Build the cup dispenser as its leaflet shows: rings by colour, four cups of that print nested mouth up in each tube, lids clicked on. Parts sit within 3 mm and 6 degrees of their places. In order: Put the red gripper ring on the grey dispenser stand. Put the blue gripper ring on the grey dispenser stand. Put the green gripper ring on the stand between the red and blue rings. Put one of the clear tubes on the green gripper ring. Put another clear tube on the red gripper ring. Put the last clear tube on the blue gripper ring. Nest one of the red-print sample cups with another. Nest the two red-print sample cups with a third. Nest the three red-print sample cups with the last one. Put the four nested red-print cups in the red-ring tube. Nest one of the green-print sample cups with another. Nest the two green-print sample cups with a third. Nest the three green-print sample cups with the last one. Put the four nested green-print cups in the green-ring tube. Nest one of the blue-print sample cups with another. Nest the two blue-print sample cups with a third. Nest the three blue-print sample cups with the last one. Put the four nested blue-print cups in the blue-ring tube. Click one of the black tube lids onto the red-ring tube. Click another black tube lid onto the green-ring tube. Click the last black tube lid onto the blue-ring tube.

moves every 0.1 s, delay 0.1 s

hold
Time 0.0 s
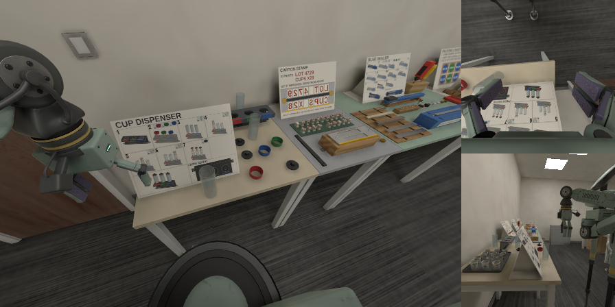C546 R437578296500600500402500478120e423543211 E488546

Re497505502
Re492512506
hold
Re496506503
hold
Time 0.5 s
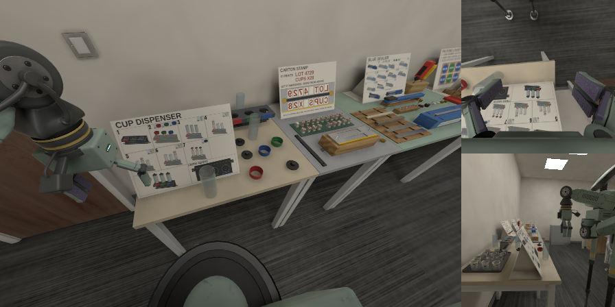C546 R437579296500600500402500478120e421547212 E488546

hold
hold
B500498500
B501495501
B503491501
B504487502
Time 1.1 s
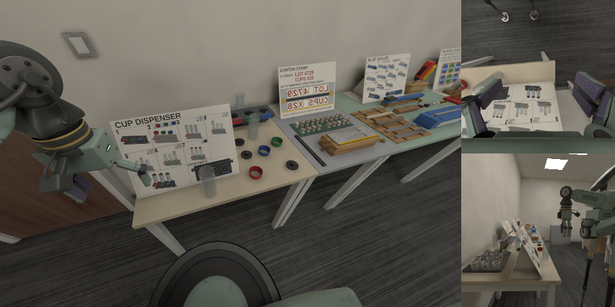C546 R437578296500600500402500478120e421547213 E488546

B505483502
B506479503
B507475503
B509472504
B510469504
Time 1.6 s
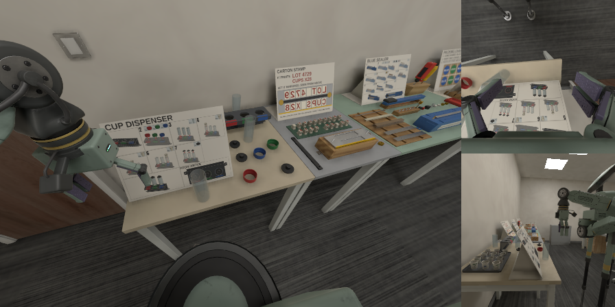C546 R437578296500600500402500478120e421547213 E488546

B510466505
B510463505
B511461505
B512459505
B513458506
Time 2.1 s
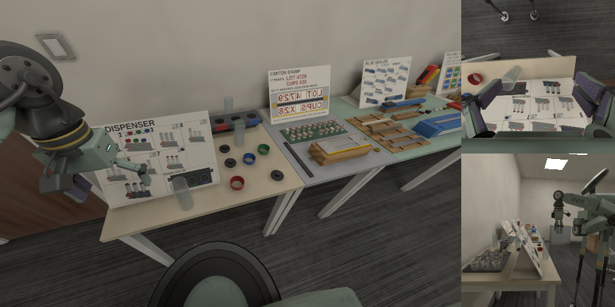C546 R437578296500600500402500478120e421547213 E488546

B513457506
B513456506
B513456506
B513456506
B513456506
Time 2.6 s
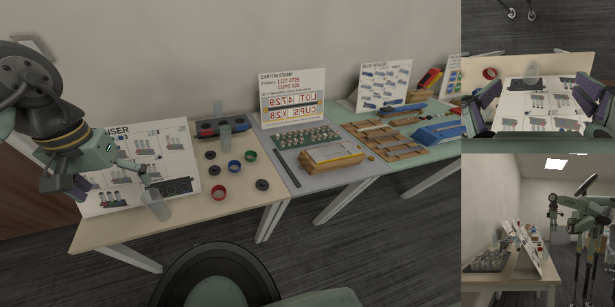C546 R437578296500600500402500478120e421547213 E488546

B512457505
B512458505
B512461505
B512462506
B511465505
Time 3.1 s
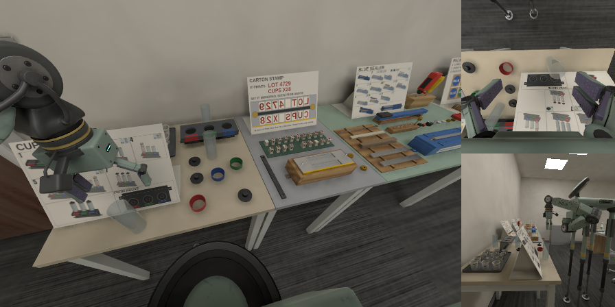C546 R437578296500600500402500478120e421547213 E488546

B509467504
B509469504
B508473504
B507476503
B506480503
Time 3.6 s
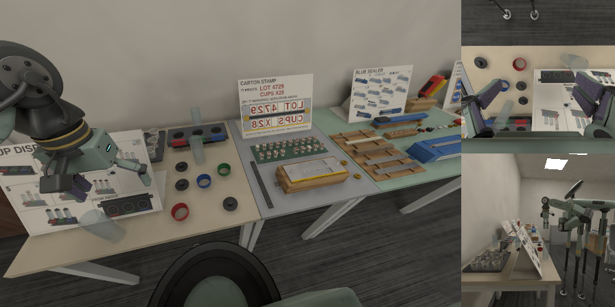C546 R437578296500600500402500478120e420547212 E488546

B505484502
B503487502
B502492501
B501496501
hold
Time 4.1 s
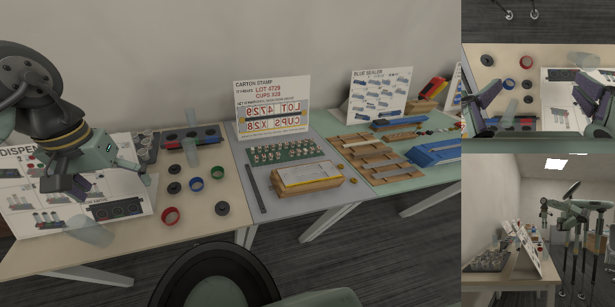C546 R437578296500600500402500478120e420547213 E488546

hold
hold
hold
E503499
E521496
E552491
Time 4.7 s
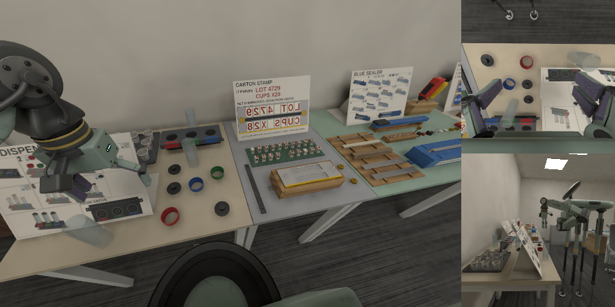C546 R437578296500600500402500478120e421547213 E488546

E585485
E608481
E613480
E598482
E567488
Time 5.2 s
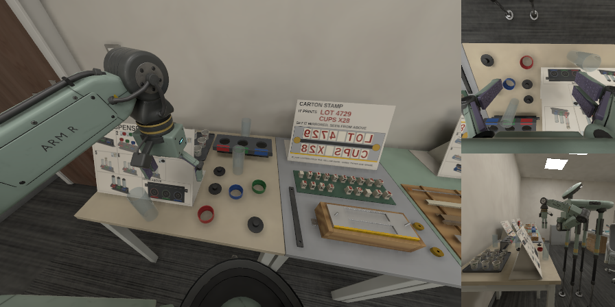C542 R471580317500600500402500521120e421549247 E513541

hold
hold
hold
hold
hold
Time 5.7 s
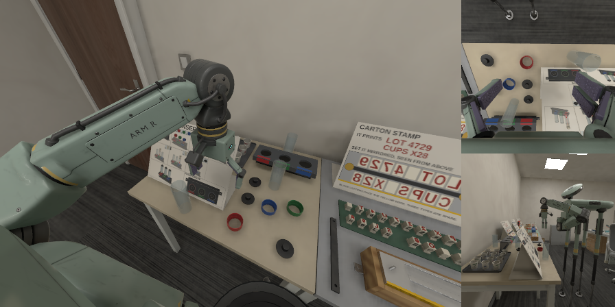C539 R492581321500600500410500543120e428550265 E526539

hold
R504510499500500500460
R509521499500500500460
R513535499500500500460
R515545499500500500462e497514507
R515549498e498514508
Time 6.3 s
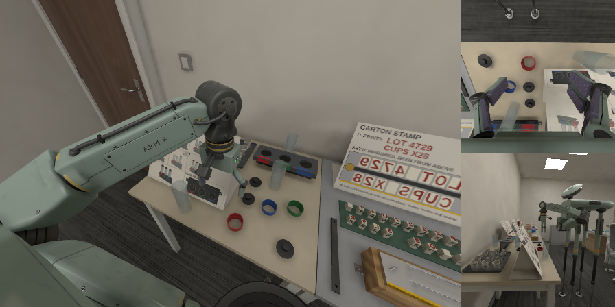C539 R496592321500600500410500543102e427553267 E526539

R515549498e498516510
R515549499e499517512
R515548499
R511541499
R507533499
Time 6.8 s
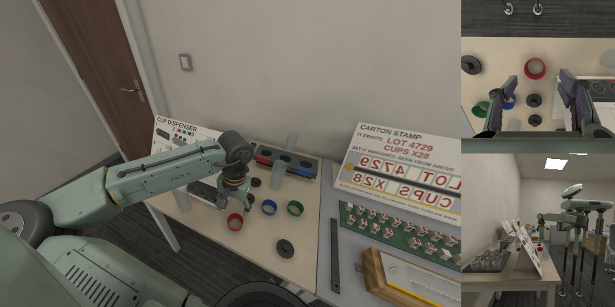C539 R504619320500600499410500543076e426562273 E526539

R504523499
R502515499
R500508500
R500502500
hold
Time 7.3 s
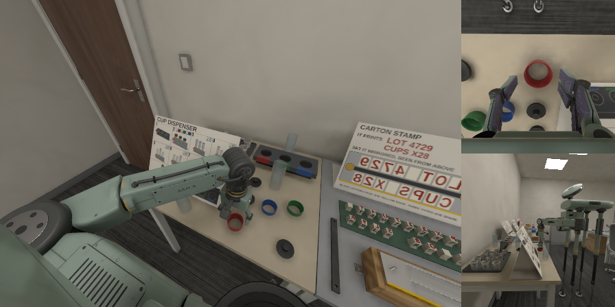C539 R505628320500600500410500543076e426568276 E526539

hold
hold
R499506500e500499499
R499512500
R499514500
R500514500
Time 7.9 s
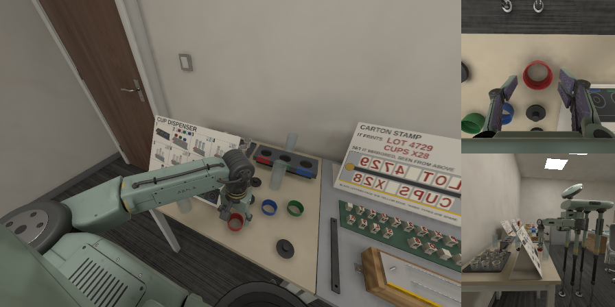C539 R505631320500600500410500543076e426568276 E526539

R500512499
R500508500
R500503500
R500501500
hold
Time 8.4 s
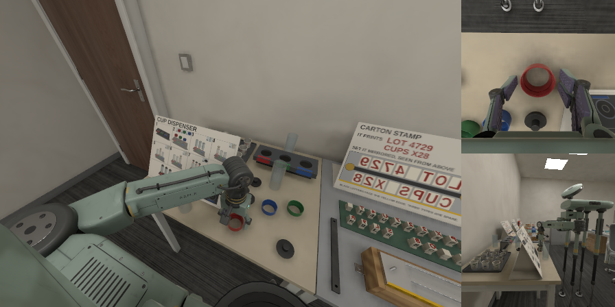C539 R505636320500600500410500543076e426571276 E526539

R500500500500500500476
hold
hold
hold
hold
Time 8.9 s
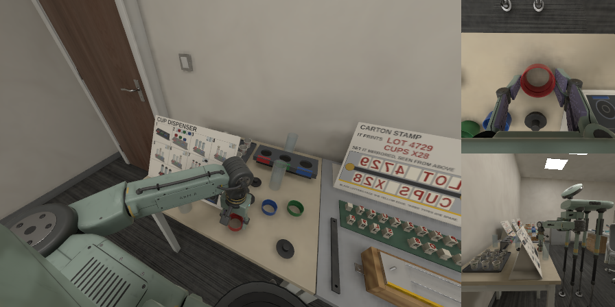C539 R505636320500600500410500543059e426571276 E526539

hold
hold
R500500500500500500492
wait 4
R502490503
R504478508
R508467515e509482514
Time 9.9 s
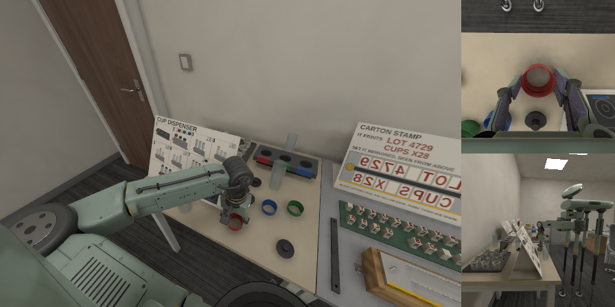C539 R505634320500600500410500543058e426570277 E526539

R512460522e514476520
R515459526
R516458529
R516459529
R515461528e520480521
